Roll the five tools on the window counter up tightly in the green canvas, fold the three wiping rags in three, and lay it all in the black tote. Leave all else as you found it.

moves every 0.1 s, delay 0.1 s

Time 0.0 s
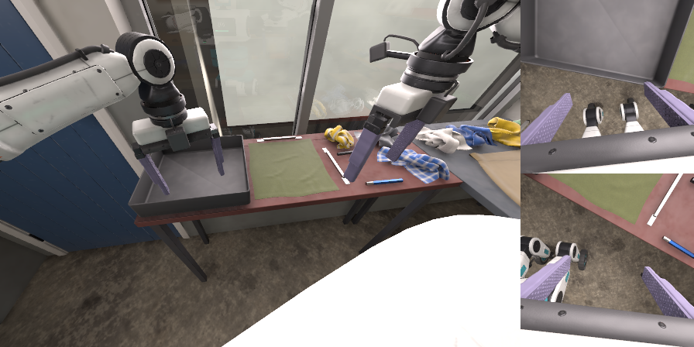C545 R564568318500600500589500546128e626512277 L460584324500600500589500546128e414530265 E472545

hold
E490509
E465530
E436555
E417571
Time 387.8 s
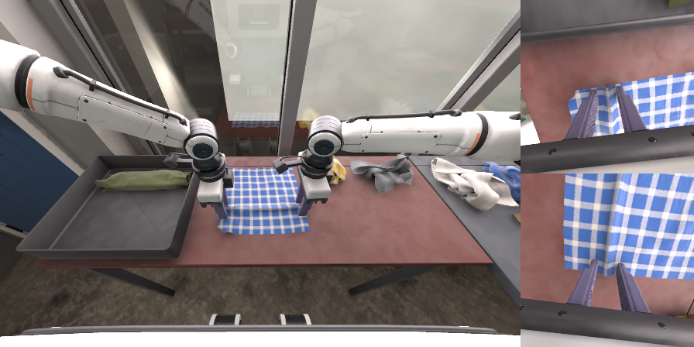C548 R533619316500600500497500600028e601534290 L474619314500600500496500600029e416508293 E500549

hold
R500501500500500500495 L500501500500500500495
hold
R500501500500500500496 L500501500500501500495
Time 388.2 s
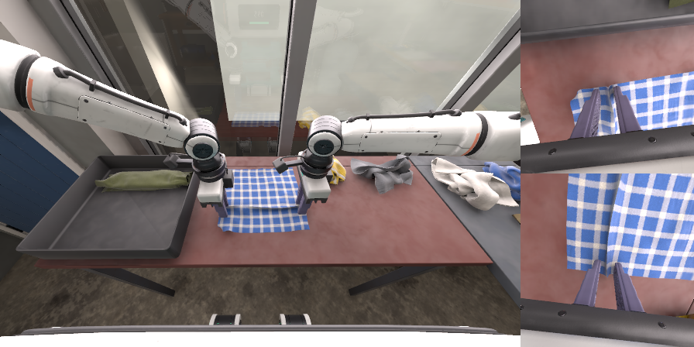C548 R533619317500600500497500600024e601534290 L474619314500600500496500600024e416508293 E500549

hold
hold
R500501500500500500495 L500501500500500500495
hold
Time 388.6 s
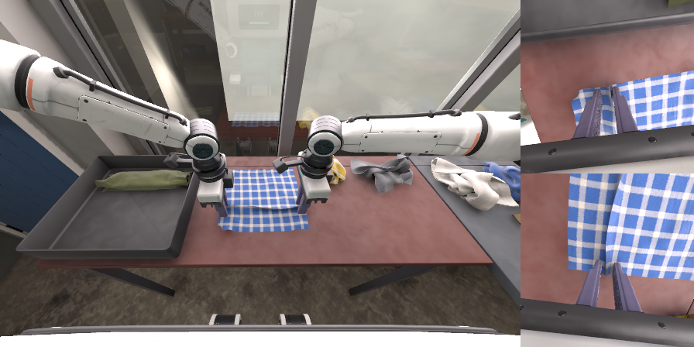C548 R533619317500600500497500600015e601534290 L474619314500600500497500600014e416508293 E500549

R500501500500500500493 L499501500500500500493
R500501500500500500493 L499501500500500500493
R500501500500500500495 L500501500500500500495
hold
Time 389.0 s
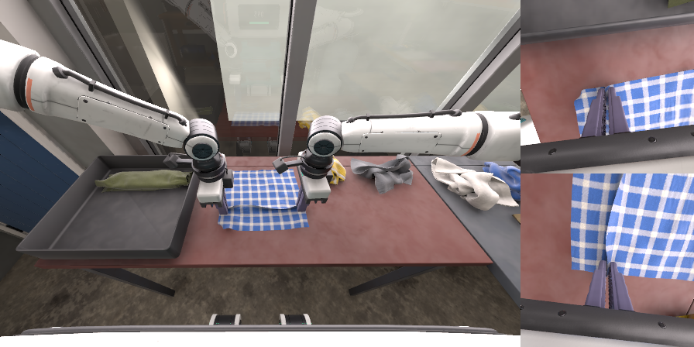C548 R533619316500600500497500600003e601534290 L474619314500600500497500600005e416508293 E500549

hold
hold
hold
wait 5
R500493501 L499492500
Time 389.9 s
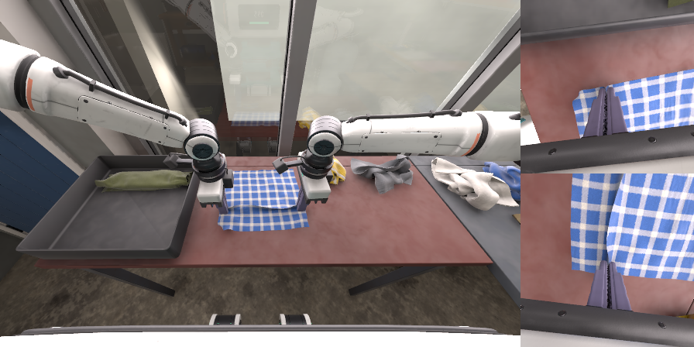C548 R533619316500600500497500600002e601534290 L474619315500600501497499600002e416508293 E500549

R500484501 L498483501
R500477501 L499477502
R500475502e500486499 L499476502
R499473503499501500500e499483499 L499473503499501500500
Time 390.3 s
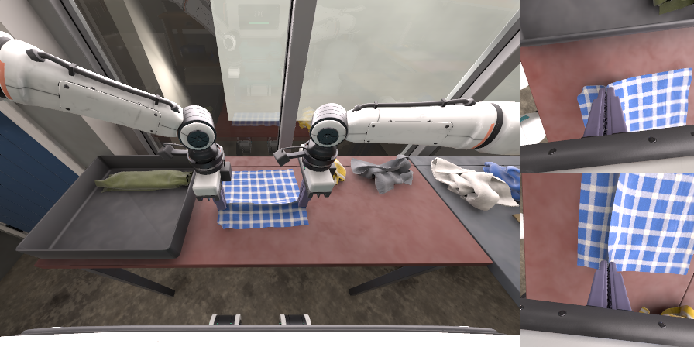C548 R533612317500600500497500600002e602532289 L473611315500600501497499600002e414505291 E500549

R499470504 L498470505
R499467504500501500500 L498467506500501500500
R499465504500502500500 L498465507500502500500e496485490
R498465504 L497465508
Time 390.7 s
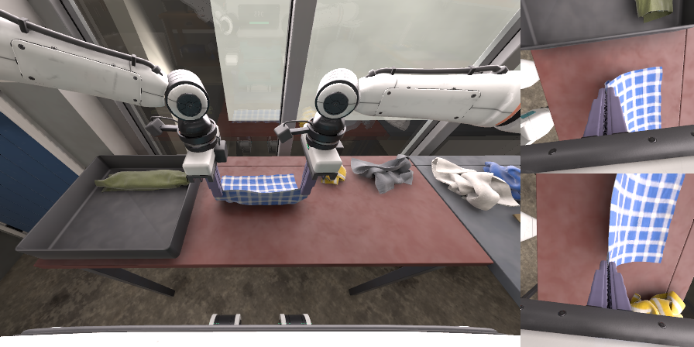C548 R532597318500600500499500600002e601525289 L473598317500600500499500600002e411501287 E500549

R497465504500502500500 L497465509500502500500
R496465504500503500500 L496466510500503500500
R495465503500505500500 L494465511500505500500
R493466503500505500500 L492465512500505501500
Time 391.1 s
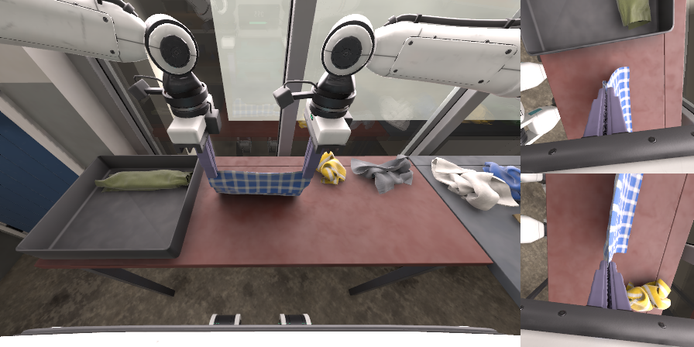C548 R531582320500600500503500600002e600518288 L471582321500600500503500600002e409496283 E500549

R490466503500505499500e487481501 L491466513500505500500e500491494
R488469502500506499500e485481501 L490470514500505500500
R486473501500506500500e485484501 L488474515501506500500
R484478500501507500500 L486478516502508500500
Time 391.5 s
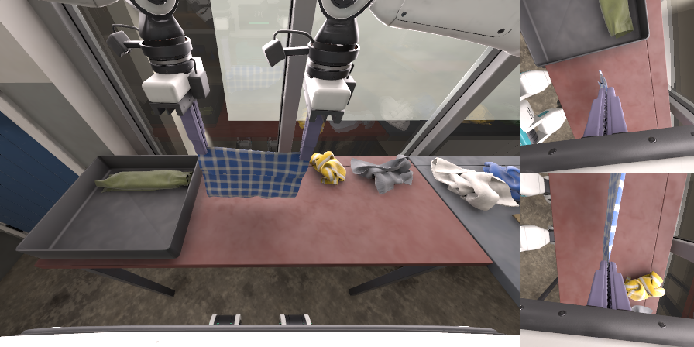C548 R526568321500600500511500599002e594511289 L467568327500600500511500599002e409493280 E500549

R481482499502509499500 L483481518502509500500
R476484499503510499500 L479484519503510500500
R473486499503510500500 L478486520503510500500
R472489498503510500500 L478489519503510500500
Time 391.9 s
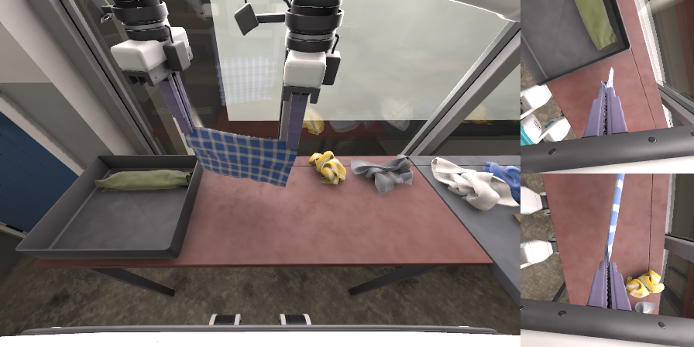C548 R517559321502600503524497597002e586505290 L459559335501600503525497597002e406493279 E500549

R474492498503510500500 L479493518503509500500
R476495499503508500500e477490501 L481495516503508499500
R477497499502507500500e478491500 L483497514502507499500
R478498499501507500500 L485498513501507500500
